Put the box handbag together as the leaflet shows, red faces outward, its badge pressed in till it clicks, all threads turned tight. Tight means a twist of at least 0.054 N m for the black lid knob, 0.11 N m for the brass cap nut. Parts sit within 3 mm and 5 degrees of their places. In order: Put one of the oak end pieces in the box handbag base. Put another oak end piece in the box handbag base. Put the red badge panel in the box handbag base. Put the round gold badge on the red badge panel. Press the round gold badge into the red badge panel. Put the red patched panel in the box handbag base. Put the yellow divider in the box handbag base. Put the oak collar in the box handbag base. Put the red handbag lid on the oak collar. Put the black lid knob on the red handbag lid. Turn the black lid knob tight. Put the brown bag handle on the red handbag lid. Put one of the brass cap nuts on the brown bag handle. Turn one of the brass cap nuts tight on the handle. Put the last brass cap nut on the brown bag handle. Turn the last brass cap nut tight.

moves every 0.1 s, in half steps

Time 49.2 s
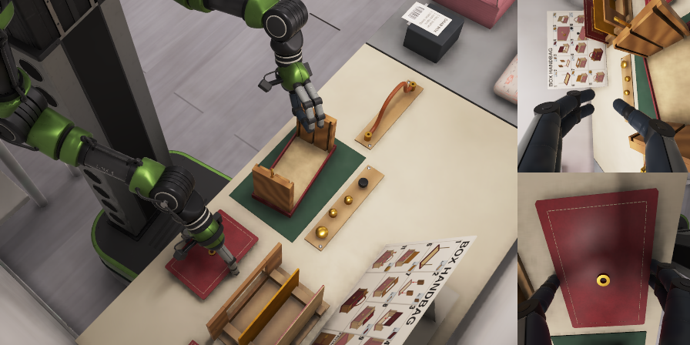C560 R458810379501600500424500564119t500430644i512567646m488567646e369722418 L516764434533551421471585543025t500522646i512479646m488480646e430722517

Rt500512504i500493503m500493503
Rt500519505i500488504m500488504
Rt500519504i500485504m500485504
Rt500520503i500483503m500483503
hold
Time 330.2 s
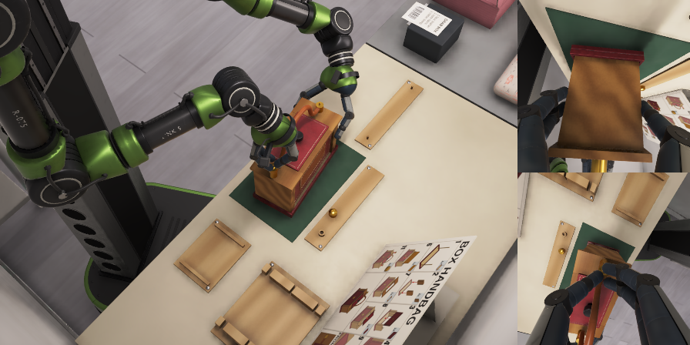C560 R495763410498600499402498518000t500491645i512507645m488506646e401708376 L523791454456559432584500446095t500556646i512445647m488445647e467703491

R502508499503420495500 Lt500490501i500509501
R502514499503474495500 Lt500489500
R499514498501538498500
R497508497500586500500
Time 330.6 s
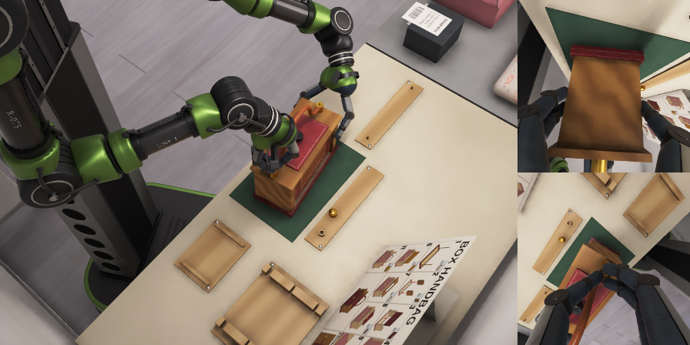C560 R495764410499600500400499497000t500491645i512507645m488506645e398708375 L523791454456559432584500445094t500556645i512445647m488445647e467703491

R497506497500620500500 Lt500491501
R499506496499638498500m500501502 Lt500493501i500507500m500507500
R499504498499648498500m500502503 Lt500494501i500506500m500506500
R499504496498650499500m500504504 Lt500494501i500505500m500505500
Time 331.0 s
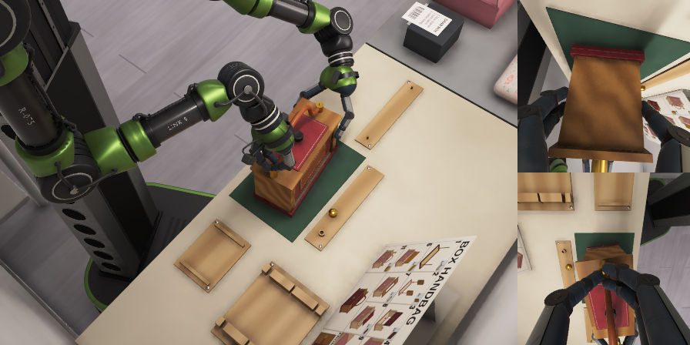C560 R495764410499600502425498566000t500491645i512507645m488505645e405709378 L523791454456559432584500445095t500557645i512445647m488445647e467703491

R499504496498652499500m500505504 Lt500494501
R499504496496644499500m500507504 Lt500495501i500504501m500504501
R499496496496606499500m500508504
R499488498496552501500m500509504
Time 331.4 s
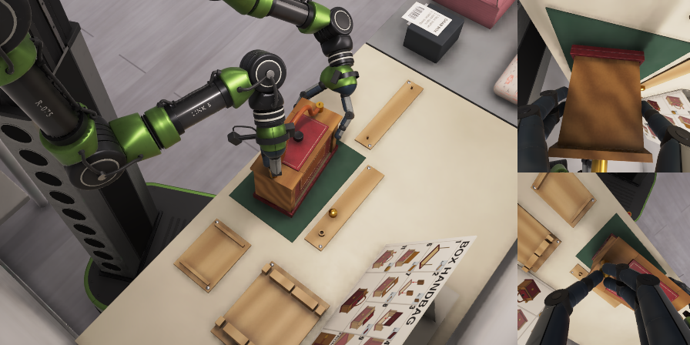C560 R495764409501600501487499599000t500491645i512507645m488507647e416708384 L523791454456559432584500446096t500557646i512444647m488444647e467703491

R501488498498478501500m500508503 Lt500492500i500507500m500507500
R500490500498418501500m500502500 Lt500488501i500511501m500511501
R498494499500378500500m500496497 Lt500487501i500512501
R498496501499360498500m500494497 Lt500490501i500509501m500509501
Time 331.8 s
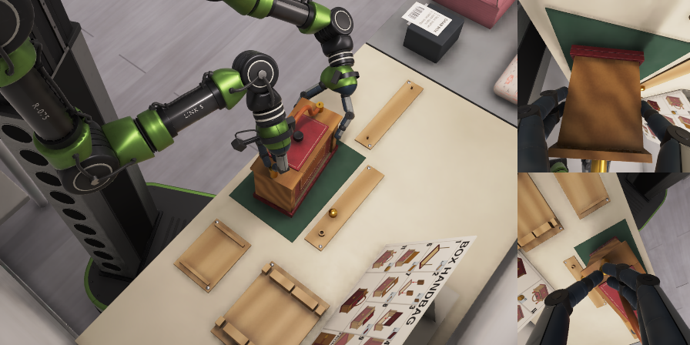C560 R495763409499600501446499584000t500491645i512507645m488510647e412709382 L523791454456559432584500445094t500556645i512445647m488445647e466703491

R500498500499354498500 Lt500492501i500508501m500508501
R502498499499354498500m500497499 Lt500492501i500507501m500507501
R502498501501356498500
R502498501503364495500
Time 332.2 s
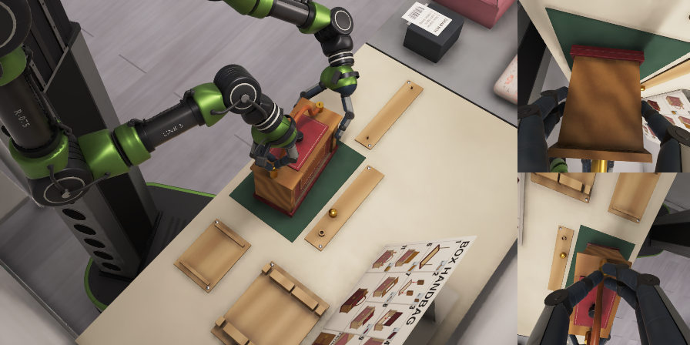C560 R495763410497600499402498518000t500491645i512507645m488507646e402709376 L523791454456559432584500445095t500556646i512444647m488445647e467703491

R502504501503398495500 Lt500490500i500509500m500508500
R502512499 Lm500509500
R499514498501508498500 Lt500490501
R497512497501564498500 Lt500492501i500506501m500506501
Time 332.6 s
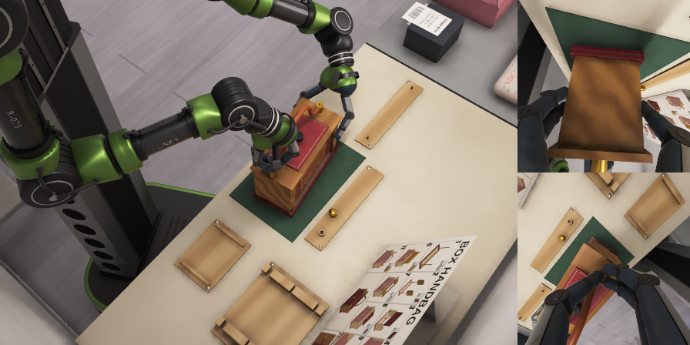C560 R496764410499600500400499491000t500491645i512507645m488506645e398708375 L523791454456559432584500445095t500556645i512445647m488445647e467703491

R497506497499606498500 Lt500495501i500504501m500504501
R499506496499632498500 Lt500496501i500503501m500503501
R499504496499644498500m500502502 Lm500503500
R499504496499650498500m500503503 Lt500493501i500506500m500506500
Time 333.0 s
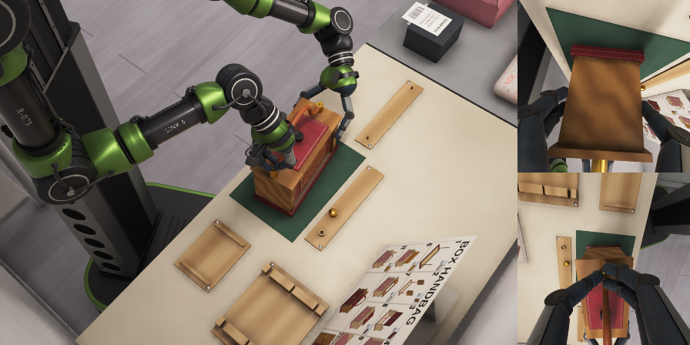C560 R495765410499600501418499558000t500491645i512507645m488505644e404709377 L523791454456559432584500445096t500557645i512444647m488444647e467703491

R499504496498652499500m500502503 Lt500489500i500509500m500509500
R497504497498652499500 Lt500487501i500510501m500510501
R499500496496626499500m500502503 Lt500489501i500509501m500509501
R499490496496582501500m500503504 Lt500492501i500506501m500506501
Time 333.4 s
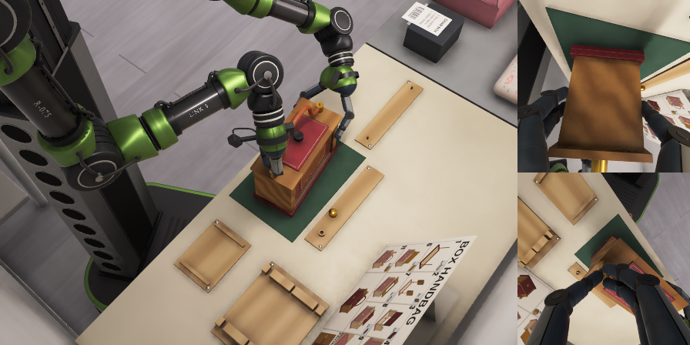C560 R495764409501600501482499598000t500491645i512507645m488505646e415708383 L523791454456559432584500445094t500556645i512445647m488445647e467703491

R501486496496516501500m500504503 Lt500494501i500505501m500505501
R501490498498446501500m500504502 Lt500495500i500504500m500504500
R500492500500394500500m500502499 Li500506500m500506500
R498496501500366500500m500499498 Lt500493501i500508501m500508501
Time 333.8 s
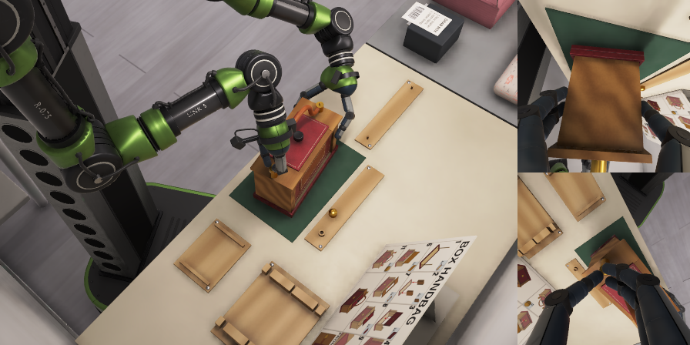C560 R495763409499600501464499593000t500491645i512507645m488509648e414709383 L523791454456559432584500445095t500556645i512444647m488444647e466703491

R500496500499356498500m500498498 Li500507501m500506501
R500498500499354498500 Lt500495501i500504500m500504500
R502498499501354496500m500499499 Lt500496501
R502498501501358496500 Lt500494501i500505501m500505501
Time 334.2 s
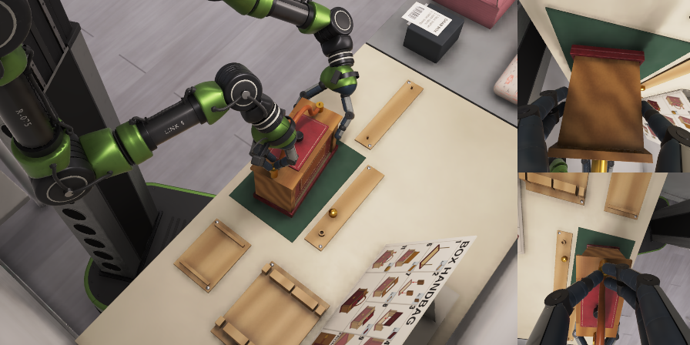C560 R495763410498600500404498527000t500491645i512507645m488507646e403709377 L523791454456559432584500445096t500557645i512444647m488444647e467703491

R502500501503378495500 Lm500505501
R502508501503420495500 Li500506501m500506501
R502514499501476496500 Lt500491501i500508501m500508501
R499514498501538498500 Lt500488501i500510501m500510501
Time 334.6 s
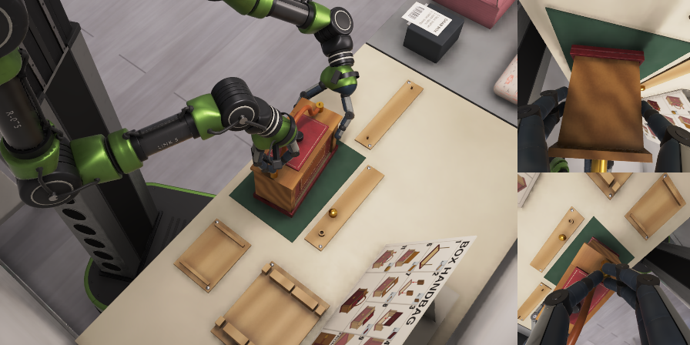C560 R496764410500600500401500488000t500491645i512507645m488506645e398708375 L523791454456559432584500445095t500556646i512444647m488445647e467703491

R497508497500586500500
R497506497500620500500m500500501 Li500510500
R499504496499638498500m500501503
R499504496499648498500m500501503
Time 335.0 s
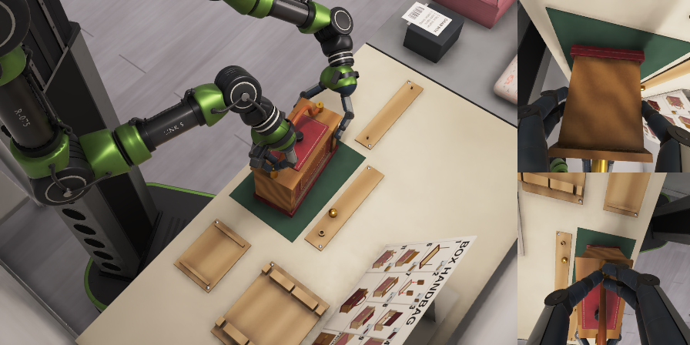C560 R495765410499600501413498549000t500491645i512507645m488505645e403709377 L523791454456559432584500445094t500556646i512445647m488445647e467703491

R499504496497652497500
R499506496498652499500m500503503 Lt500490501i500508501m500508501
R497504497496644499500m500504504 Lt500491501i500507501
R499496496496604499500m500506504 Lm500507500
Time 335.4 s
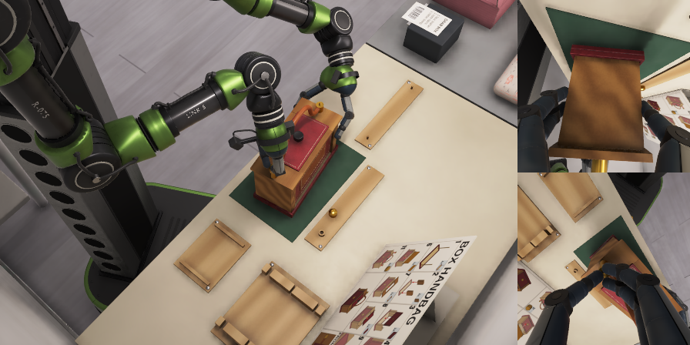C560 R495764410500600502468498595000t500491645i512507645m488504645e414709383 L523791454456559432584500446095t500556646i512445647m488445647e467703491

R499488496496560501500m500508504
R499488496m500508503 Lt500490500i500509500m500508500
Rm500507500
Rm500499498
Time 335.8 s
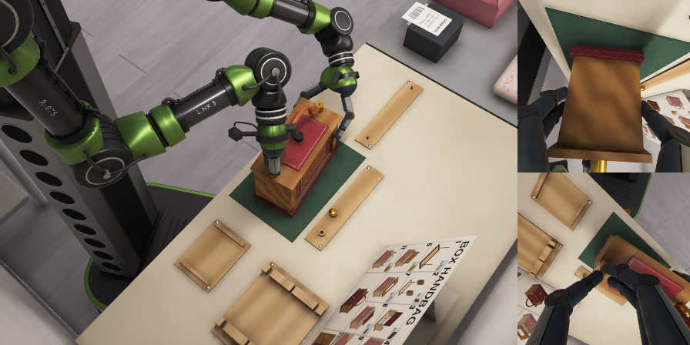C560 R495763409500600500493500600001t500491645i512507645m488512648e418708385 L523791454456559432584500445094t500556645i512444647m488444647e466703491

Rm500495497 Lt500493501i500507501m500507501
Lt500495501i500505501m500505501
Rm500496499 Lt500497501i500503501m500503501
Lt500498500i500502500m500502500
Lt500495500i500505500m500505500
Lt500491501i500508501m500508501
Lm500508501
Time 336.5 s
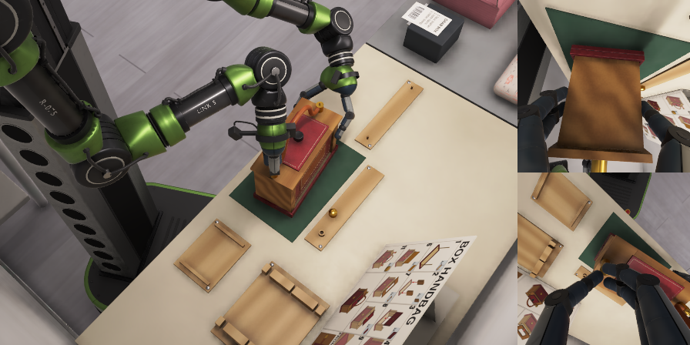C560 R495763409500600500493500600000t500491645i512507645m488506646e418708385 L523791454456559432584500445095t500557645i512444647m488444647e466703491

Lt500493501i500506501m500506501
Lt500495500i500505500m500505500
hold
Lt500495501
R499498498500492500500 Lt500496501i500504501m500504501
R502498499500454500500 Lt500497501i500503501m500503501
R502500499500410500500 Lt500498500i500502500m500502500
R502500499500374500500 Lt500495500i500505500m500505500
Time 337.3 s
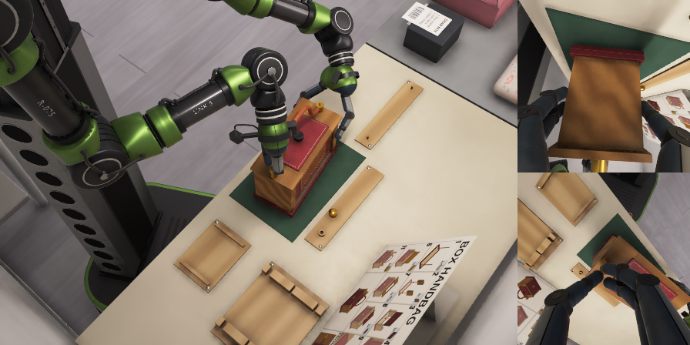C560 R495763409500600500473500596000t500491645i512507645m488506646e415708384 L523791454456559432584500445096t500557645i512444647m488444647e466703491

R500500500499360498500 Lt500491501i500508501m500508501
R500498500501354498500 Li500508501m500508501
R500498500501352498500 Lt500493501i500506501m500506501
R501498502501356498500 Lt500495501i500505501m500505501
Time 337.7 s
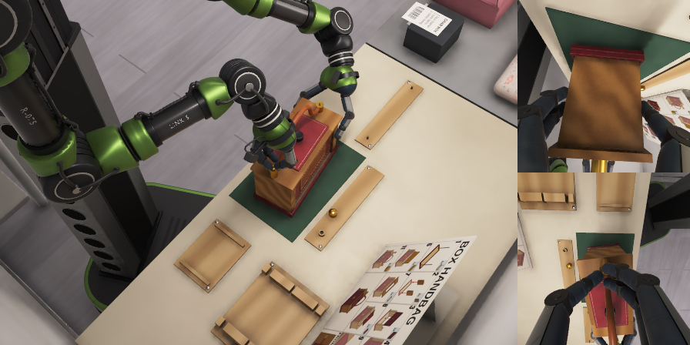C560 R495763410498600500412498547000t500491645i512507645m488506646e404709378 L523791454456559432584500445095t500556645i512444647m488445647e467703491

R502498501501364496500 Lm500504500
R502504501503398495500 Lm500505500
R502512499503444495500 Lt500491501i500508501m500507501
R499516498501508498500 Lt500490501i500509501m500509501
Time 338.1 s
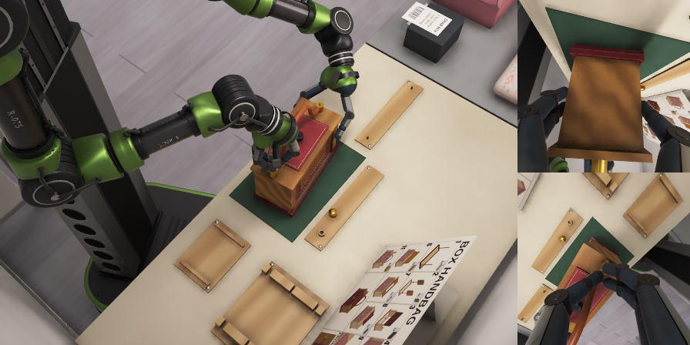C560 R496764410499600500401499487000t500491645i512507645m488506646e399708376 L523791454456559432584500445095t500557646i512444647m488444647e467703491

R497512497501564498500
R497506497499606498500 Li500509500
R499506496499630498500m500501501
R499504498499644498500m500503502
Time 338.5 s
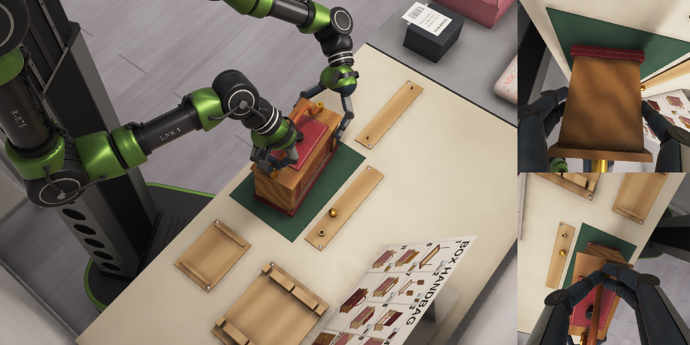C560 R495765410499600501405499531000t500491645i512507645m488505644e402708376 L523791454456559432584500445094t500556646i512445647m488445647e467703491

R499504496499650498500m500504503
R499504498498652499500m500505504
R498504499498652499500 Lt500492501i500507501m500507501
R498498499496626499500
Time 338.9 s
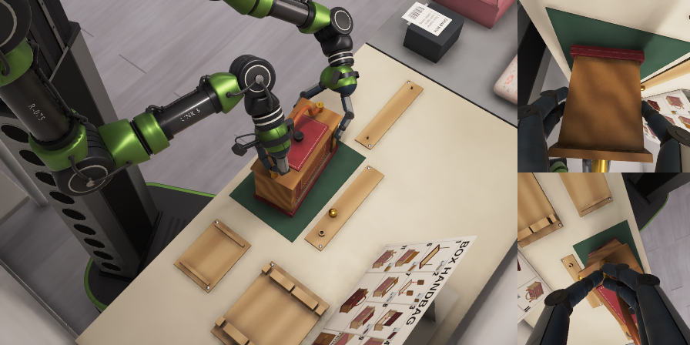C560 R495765409500600502459498591000t500491645i512507645m488505645e413709382 L523791454456559432584500445095t500557646i512445647m488445647e467703491

R499490496496582499500m500506504 Lm500506500
R501486496496514501500m500507504 Lm500507500
R501488498498446501500m500504502 Lt500490500i500508500m500508500
R500492500500394500500m500498498 Li500509501
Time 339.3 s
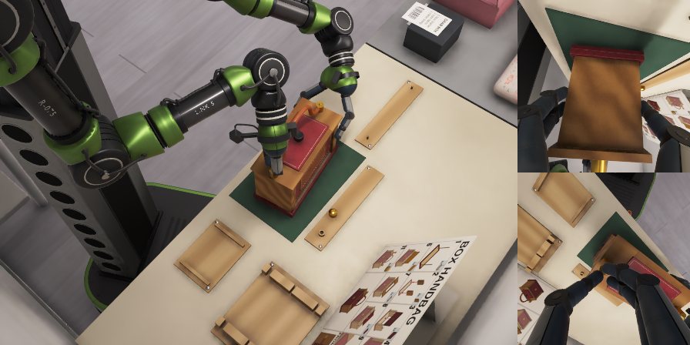C560 R495763409500600500485500599001t500491645i512507645m488511649e416708384 L523791454456559432584500445095t500556646i512444647m488444647e466703491

R498496499500366500500m500496497 Lt500491501
R499498498499356498500m500496497 Lt500494501i500506501m500506501
R500498500499354498500 Lt500495501i500505501m500504501
R502498501501354498500 Lt500496500i500504500
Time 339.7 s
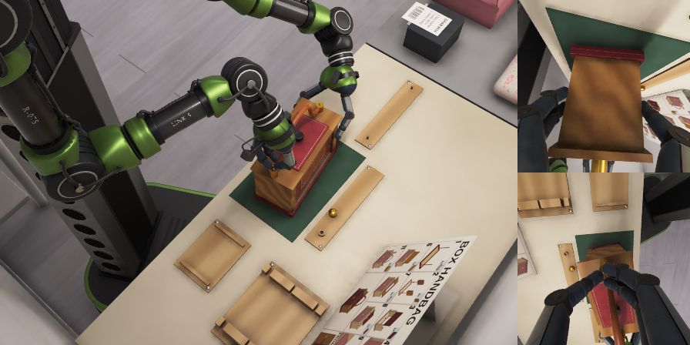C560 R495763409498600500417498556000t500491645i512507645m488507645e406709378 L523791454456559432584500445095t500557645i512444647m488445647e467703491

R502496501501358498500 Lt500494500i500505500m500505500
R502500501503378495500 Lt500491501i500508501m500508501
R502508501502420493500 Lt500492501i500507501m500507501
R500516500501476496500 Lt500495501i500505501m500505501
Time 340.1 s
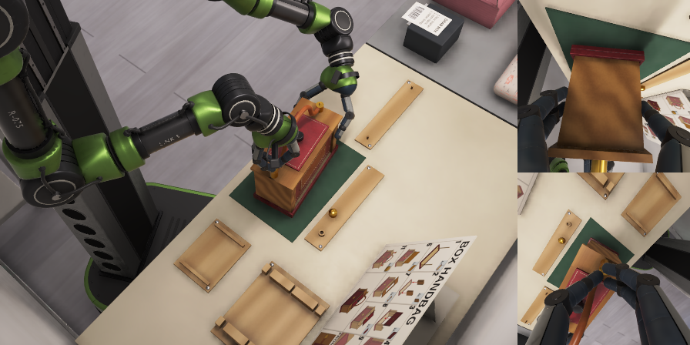C560 R496763410499600500401499489000t500491645i512507645m488506645e399708376 L523791454456559432584500445095t500556645i512444647m488445647e467703491

R499514498501538498500 Li500504500m500504500
R497508497500586500500 Li500505500
R497506497500620500500m500500501 Lt500493501i500506500m500506500
R499504496499638498500m500501503
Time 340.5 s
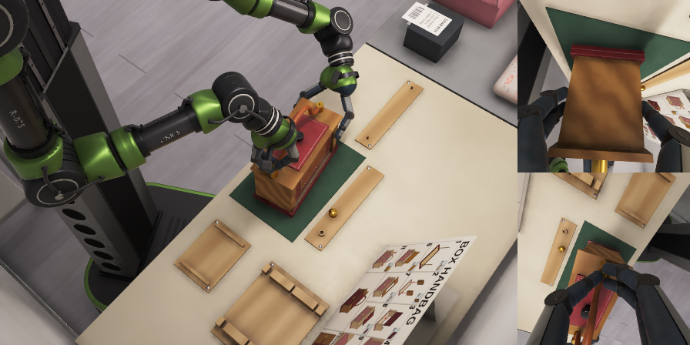C560 R495765410499600501402498522000t500491645i512507645m488505644e401708376 L523791454456559432584500445095t500557645i512445647m488445647e467703491

R499504496499648496500m500501503 Lm500505501
R499504496497650497500 Lt500495501i500504501m500504501
R499504496498652499500m500503504 Lm500503501
R497504497498644499500m500505504
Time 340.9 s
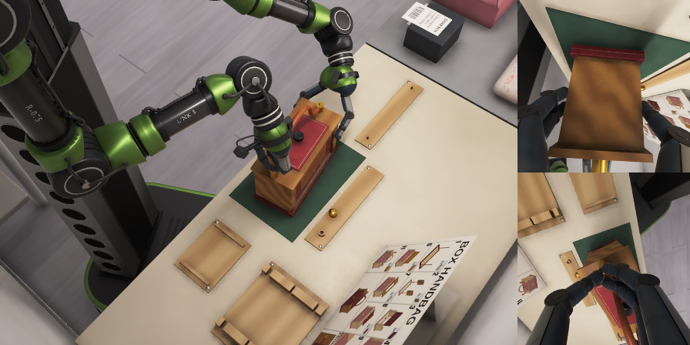C560 R495765410500600502441499580000t500491645i512507645m488504645e411709381 L523791454456559432584500445095t500557645i512445647m488445647e467703491

R499496496496606501500m500507504 Lt500492500i500506500m500506500
R499488496496552501500m500508503 Lt500488500i500510500m500509500
R501488498498478501500m500509502 Lt500487501m500510501
R499490498498418501500m500506500 Lt500490501i500509501m500508501
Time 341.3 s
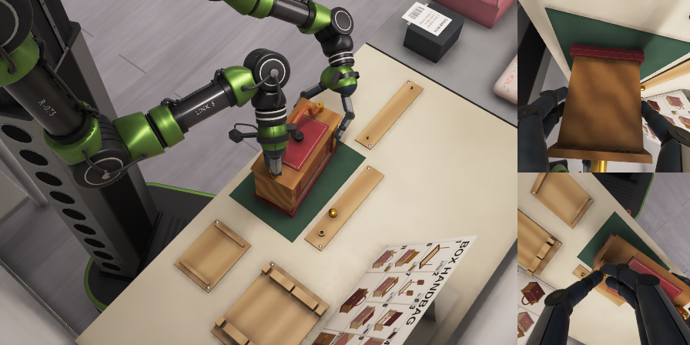C560 R495763409500600501486499599001t500491645i512507645m488511648e417708384 L523791454456559432584500445094t500556645i512444647m488444647e467703491

R498494499500378500500m500498498 Lt500494501i500507501m500506501
R499496498499360498500m500495498 Lt500496501i500505501m500505501
R500498500499354498500m500495498 Lt500497500i500504500m500504500
R502498499499354498500m500496499
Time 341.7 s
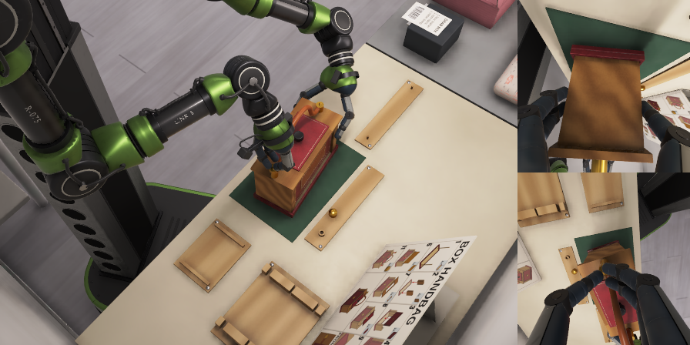C560 R495763409499600501423499564000t500491645i512507645m488508646e407709379 L523791454456559432584500445095t500557645i512444647m488445647e467703491

R502498501499356498500 Lt500492501i500506501m500506501
R502498501501364496500 Lt500494501i500505501m500505501
R502504501503398495500 Lt500496501i500504501m500504501
R502514501503444495500
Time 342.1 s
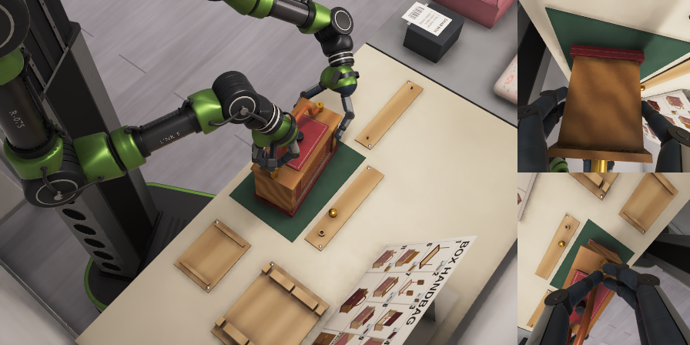C560 R496763410498600499400498494000t500491645i512507645m488506646e399708376 L523791454456559432584500445096t500557645i512444647m488444647e467703491

R499516498501508498500 Lt500494501i500506501m500506501
R497512497501564498500 Lt500491501i500508501m500508501
R497506497502606499500 Lt500488501i500510501m500509501
R497506497499632498500m500502501 Lm500509500
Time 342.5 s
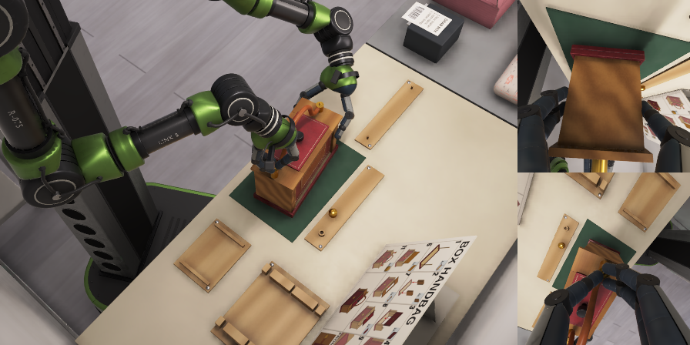C560 R495765410499600500401499513000t500491645i512507645m488505644e400708376 L523791454456559432584500445095t500557645i512445647m488445647e467703491

R499504496499644498500m500503502
R499504496498650499500m500505503
R497504497498652499500m500505504
R497504497498652499500 Lt500491501i500508501m500507501
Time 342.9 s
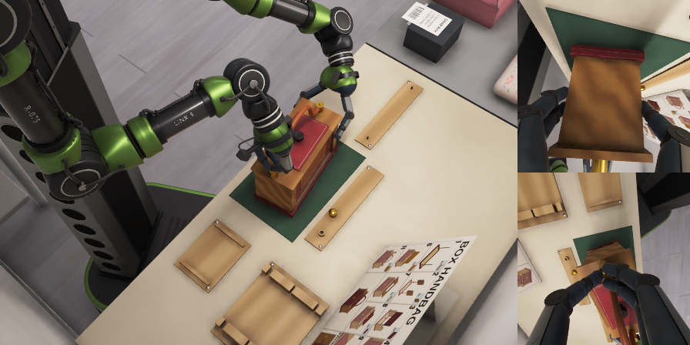C560 R495765409500600502441498581000t500491645i512507645m488505645e410709380 L523791454456559432584500445094t500556645i512445647m488445647e467703491

R497498497496626499500t500501500 Li500507500
R497490497496582501500m500506504 Lt500492500m500506500
R499486496m500506504
Lt500492501
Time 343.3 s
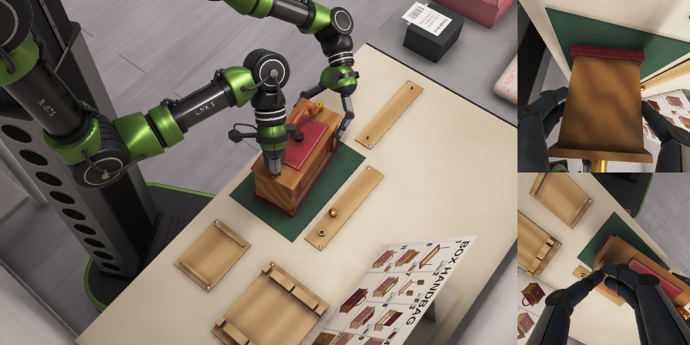C560 R495764409501600501490499599000t500491645i512507645m488507647e417708385 L523791454456559432584500445095t500556645i512445647m488445647e467703491

Rt500499500m500501499 Lt500494501i500506501m500505501
Rm500497497 Lt500496501i500504501m500504501
Rm500496497 Lt500497501m500503501
Lm500504500
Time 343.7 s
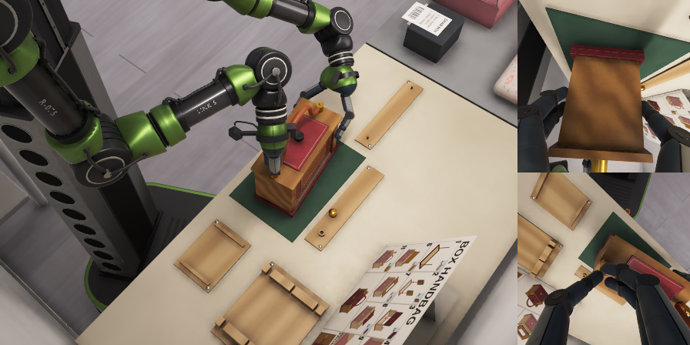C560 R495763409500600500493500600000t500491645i512507645m488508646e418708385 L523791454456559432584500446096t500557645i512444647m488444647e466703491

Lt500492500i500507500m500506500
Lt500488501i500510501m500509501
Lt500487501i500511501m500510501
Lt500490501i500509501m500508501
Lt500492501i500507501m500507501
Lt500493501i500506501m500506501
Lt500494500
Lm500506500
Lt500491500i500508500m500508500
R498498499500476500500 Lt500492501m500507500
R500498500500430500500 Lt500493501i500506500m500505500
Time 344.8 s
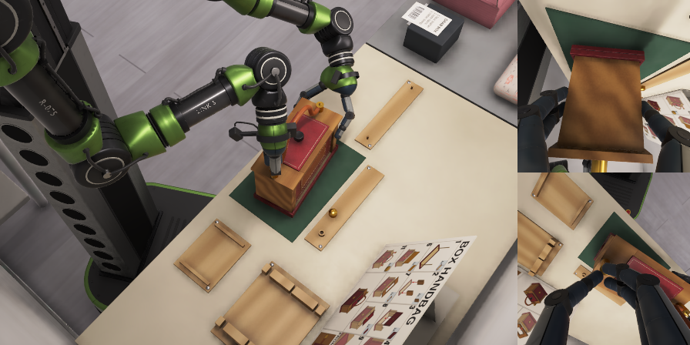C560 R495763409500600500487500599000t500491645i512507645m488507646e418708385 L523791454456559432584500445095t500557645i512445647m488445647e467703491

R500500500500390500500 Lt500495501i500504500m500504500
R502500499499364498500 Lt500497501i500503501m500503501
R502498499499356498500 Lt500498501m500502501
R500498500501352498500 Li500502500
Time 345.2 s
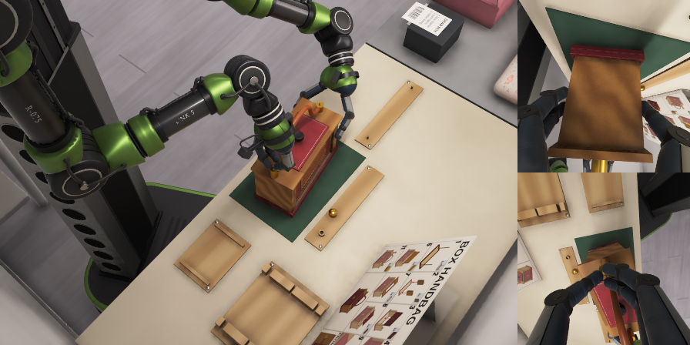C560 R496763410499600500424499564000t500491645i512507645m488507646e408709380 L523791454456559432584500446096t500557645i512444647m488444647e466703491

R500498500501354498500 Lt500495500i500505500m500505500
R501498502501358498500 Lt500490500i500508500m500508500
R502500501501378496500 Lt500485501i500512501m500511501
R504508501503420495500 Lt500489501i500509501m500509501
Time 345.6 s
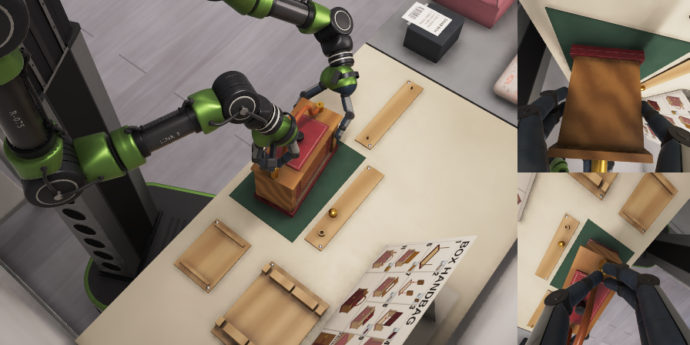C560 R496763410498600499400498494000t500491645i512507645m488507646e400708376 L523791454456559432584500445094t500556645i512445647m488445647e467703491

R502516499503474495500 Lt500493501i500506501m500506501
R499514498501538498500 Lt500495501i500505501m500504501
R495508497501586498500 Lt500497500i500504500m500503500
R497506497499620498500m500499501 Lm500504500
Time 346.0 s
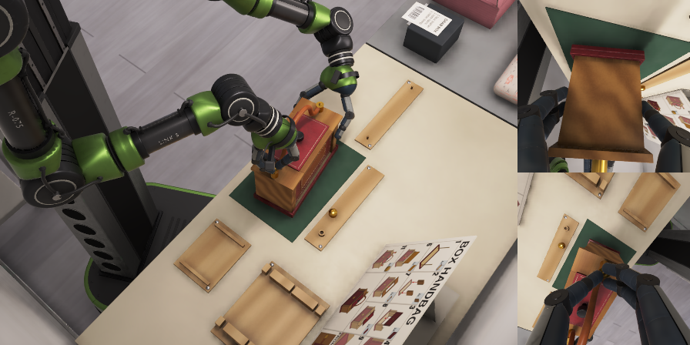C560 R495765410499600500401499513000t500491645i512507645m488506644e399708376 L523791454456559432584500445096t500557645i512445647m488445647e467703491

R499504496499638498500 Lt500493501i500506501m500505501
R499504498499648498500m500501503 Lt500494501i500505500m500504500
R499504496498652499500t500501500m500503503 Lt500495501i500503500m500503500
R499504496498652499500m500504504 Lt500496501
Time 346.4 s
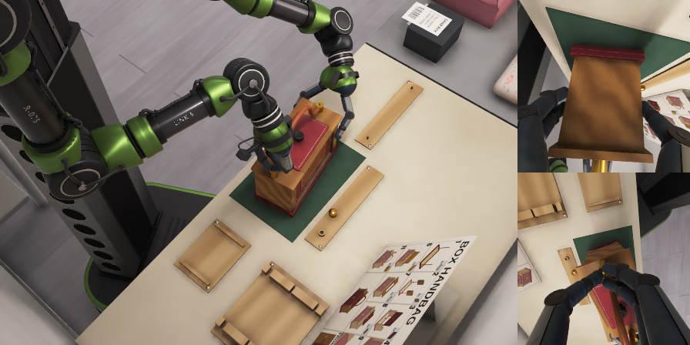C560 R495765410500600502441498581000t500491646i512507645m488505645e408709379 L523791454456559432584500445096t500557645i512444646m488445647e467703491

R497504497496644499500m500505504
R497496497496604499500m500507504 Lt500497501i500503501m500502501
R499488496496552501500m500508503 Lt500496501m500503501
R501488496498478501500m500509502 Lt500494501i500505501m500504501
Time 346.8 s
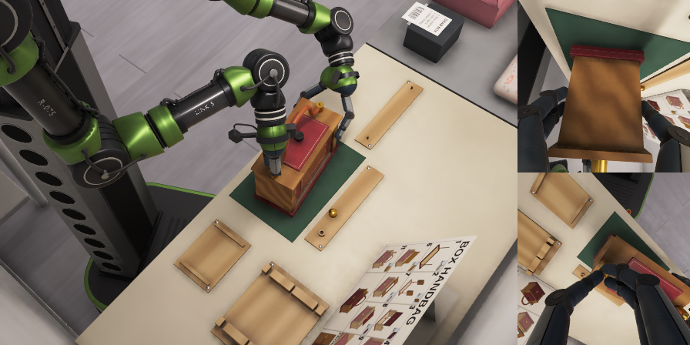C560 R495764409501600500489500599000t500491646i512507645m488509648e417708384 L523791454456559432584500446096t500557646i512444647m488444647e467703491

R501490498500418500500m500507500 Lt500491501i500508501m500508501
R500494500500378500500m500498498 Lt500486500i500512500m500512500
R498496501499360498500m500494498 Lt500485500i500514500m500513500
R500498500499354498500 Lt500486500
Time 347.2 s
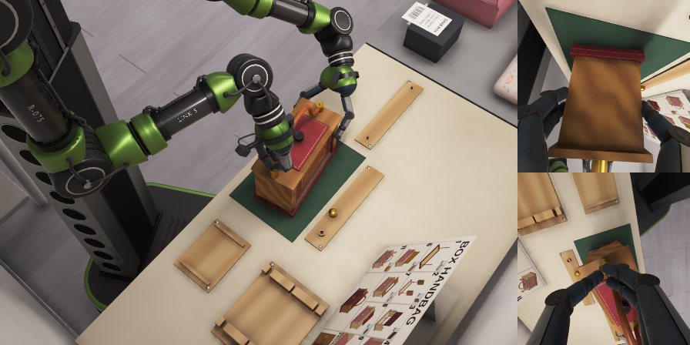C560 R495763410499600501430499572000t500491646i512507645m488509646e410709380 L523791454456559432584500446094t500556645i512445647m488445647e466703491

R500498500499354498500m500496499 Lt500489501i500509501m500509501
R502498501499356496500 Lt500492501i500506501m500506501
R502498501501364496500 Lt500495501i500504501m500503501
R502504501503398495500 Lt500496500i500503500m500503500
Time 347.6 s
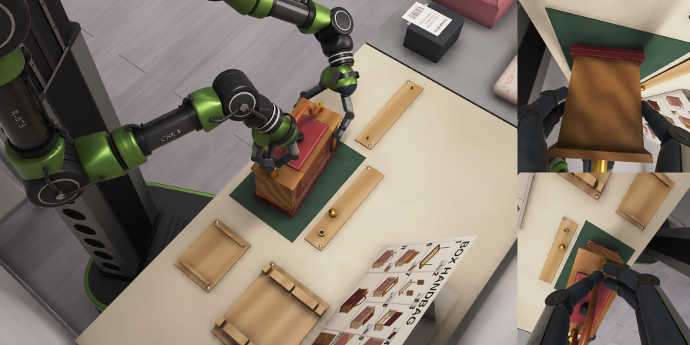C560 R496763410498600499400498500000t500491646i512507645m488507646e400708376 L523791454456559432584500445095t500557645i512444647m488444647e467703491

R502512499503444495500 Li500505500m500504500
R499514498501508498500 Lt500493501i500507501m500506501
R497512497500564500500 Lt500494501i500506501m500505501
R497506497500606500500 Lt500496501i500504501m500504501
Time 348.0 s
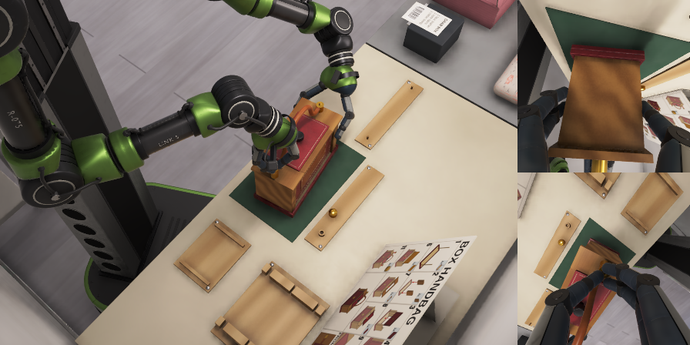C560 R496765410499600500400499505000t500491646i512507645m488506645e399708376 L523791454456559432584500445095t500557645i512445647m488445647e467703491

R497506497499632498500 Lm500503500
R499504496499644498500t500499500m500501502 Lt500493501i500505501m500505500
R499504496499650496500m500502503 Lt500490501i500508501m500507501
R497504497498650499500m500503503 Lt500489501
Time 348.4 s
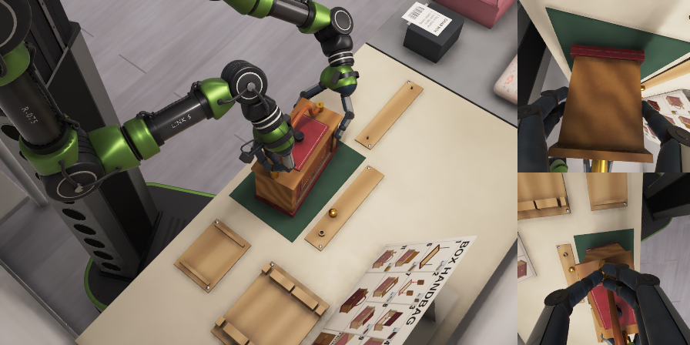C560 R495765410499600502425498566000t500491646i512507645m488505645e407709379 L523791454456559432584500445095t500557645i512445647m488445647e467703491

R497504497498652499500m500504504 Lt500490501
R497500497496626501500m500506504 Lm500507500
R497490497496582501500t500501500m500507504 Li500508500m500508500
R499486496496516501500m500508503
